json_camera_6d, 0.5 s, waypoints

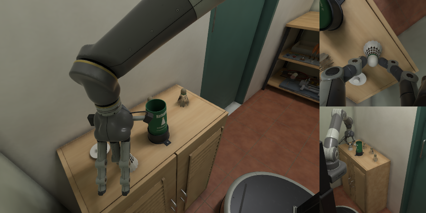R -111 138 513, 6 76 65, -3 65 -76, 23, tips 0 -24 176, 30 125 157, 0 22 179, -30 125 157. Camera 515, -6 -76 -65
{"arm": {"position": [-0.111, 0.138, 0.513], "rotation": [0.998, -0.022, -0.062, -0.033, 0.649, -0.760], "gripper": 0.023, "thumb": [0.000, -0.024, 0.176], "index": [0.030, 0.125, 0.157], "middle": [0.000, 0.022, 0.179], "ring": [-0.030, 0.125, 0.157]}}

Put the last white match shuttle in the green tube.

{"arm": {"position": [-0.112, 0.138, 0.513], "rotation": [0.998, -0.019, -0.067, -0.038, 0.653, -0.756], "gripper": 0.005, "thumb": [0.000, -0.015, 0.173], "index": [0.030, 0.113, 0.166], "middle": [0.000, 0.006, 0.173], "ring": [-0.030, 0.113, 0.166]}}
